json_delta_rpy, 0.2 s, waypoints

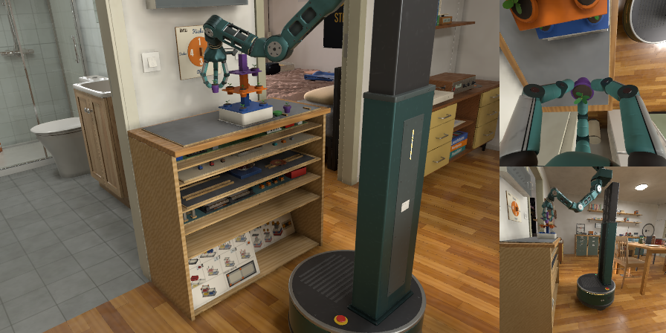R 600 183 1022, 9 1 -100, -78 62 -6, 33, tips 0 -25 152, 21 12 152, -23 13 152. Base. Camera -772 1154 1307, 72 -59 -37, -65 -76 -4

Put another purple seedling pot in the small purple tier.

{"arm": {"position": {"x": 15.3, "y": -29.9, "z": 25.0}, "rotation": {"roll": 0.0, "pitch": 0.0, "yaw": -5.0}, "grip": 0.13, "thumb": {"thumb_x": 0.0, "thumb_y": 7.7, "thumb_z": -3.0}, "index": {"index_x": -11.1, "index_y": -6.5, "index_z": -4.9}, "middle": {"middle_x": 10.3, "middle_y": -6.6, "middle_z": -4.1}}, "base": {"forward": 0.2, "left": 0.0, "turn_left": 0.0}}
